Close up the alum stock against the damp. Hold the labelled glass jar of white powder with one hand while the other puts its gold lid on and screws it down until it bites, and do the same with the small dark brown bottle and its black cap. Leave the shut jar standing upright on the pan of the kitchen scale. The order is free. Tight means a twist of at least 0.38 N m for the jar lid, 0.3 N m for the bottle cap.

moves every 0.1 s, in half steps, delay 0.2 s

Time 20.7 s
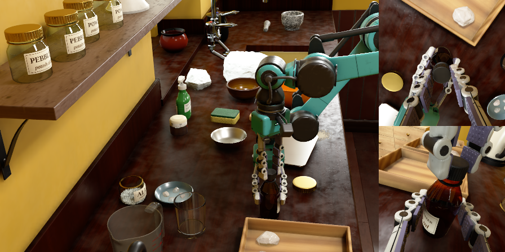C525 R542674517488534407401500513049e625587573 L542654518500600499412500453029e643572488

L502500502502626500500
L502500502502628500500
L502500502502628500500
L502500502500628500500
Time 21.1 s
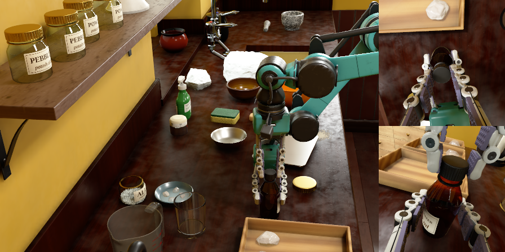C525 R542674517488534407401501513049e625587573 L542654518500600500403500523029e643571488

L502500502500628500500
L502498502500630500500
L502500502500630500500
L502500502502630500500
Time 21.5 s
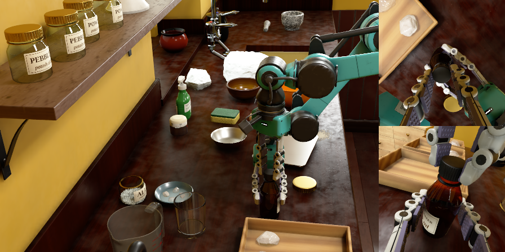C525 R542674517488534407401501513049e625587573 L542654518500600500435500576029e643571488

L502500502502628500500
L502498502502628500500
L502498502500628500500
L502500502500630500500
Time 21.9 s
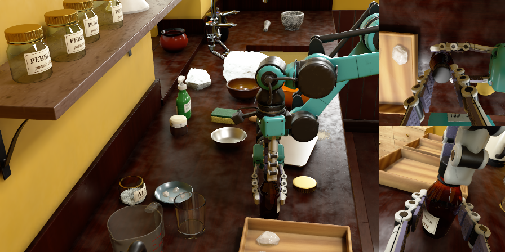C525 R542674517488534407401500513049e625587573 L542654518500600500512500599029e643572488

L502500502500630500500
L502500502502630500500
L502500502502628500500
L503500504502628502500
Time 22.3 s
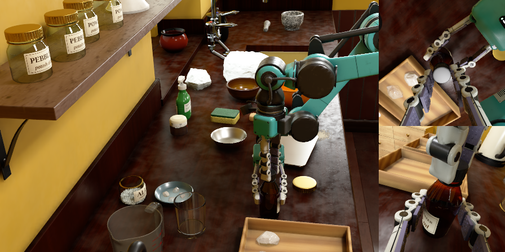C525 R542674517488534407401500513049e625587573 L542654517501600500575500566029e643572488

L503498504502628502500
L503500504500630502500
L503500504502624500500
L503500504502616500500
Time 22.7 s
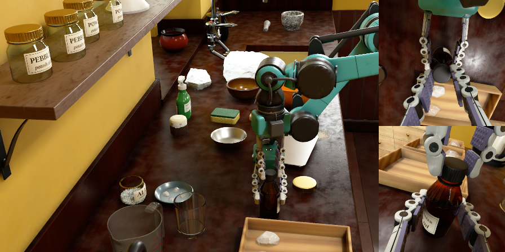C525 R542674517488534407401500513049e625587573 L542654517500600500600500500029e643572488

L502500502502600500500
L502500502502584500500
L502500502502568500500
L502500502502554500500
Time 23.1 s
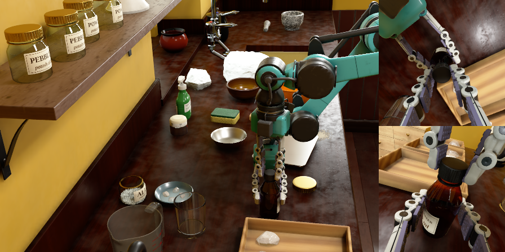C525 R542674517488534407401500513049e625587573 L542654517500600499581499441029e643572489

L502500502500536500500
hold
hold
hold
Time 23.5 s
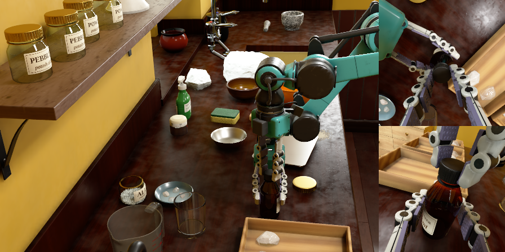C525 R542674517487535407401500514049e626586573 L542654518501600500563499422029e642572489

L502496500500500500500
hold
hold
hold
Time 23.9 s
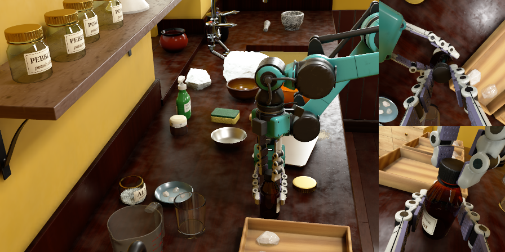C525 R542674517487534407401500514048e626587573 L542654518501600499561499421029e642572489

R502496502500498500525 L502498500500502500523
R502498502
hold
R502498500
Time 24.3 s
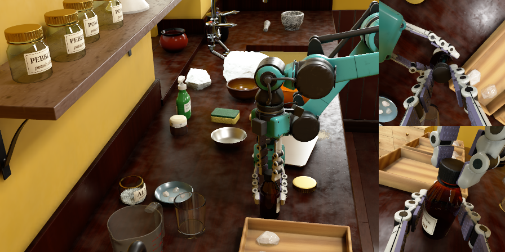C525 R542674517488535407401500513056e625587573 L542654518501600499561499421029e642572489

hold
hold
hold
R503494506 L504492501
R503492516 L504486501502502502500
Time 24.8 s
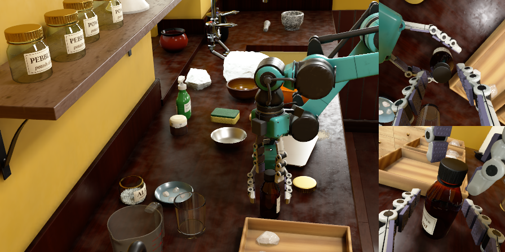C525 R542674517488535407401500512074e625587573 L541655518501600499561499421052e642572489

R505484534 L507472505502498502500
R509476555 L511456508502488502500
R504466572500504500500 L519452517500472502500
R491462584500508500504 L526456524500454502500
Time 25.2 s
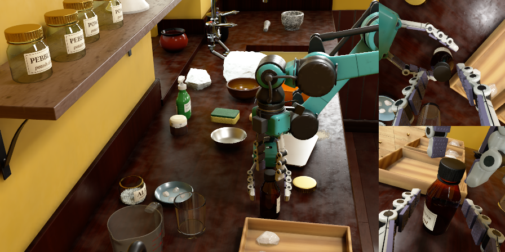C525 R542672521488535407401500512074e627586575 L542651518500600500562500421052e644571488

R465464585500514500500 L534474533500436500500
R433472578502522500507 L539494540500422500500
R401484567502530500500 L544514546500412500500
R375494555502536500503 L548528549500404500503
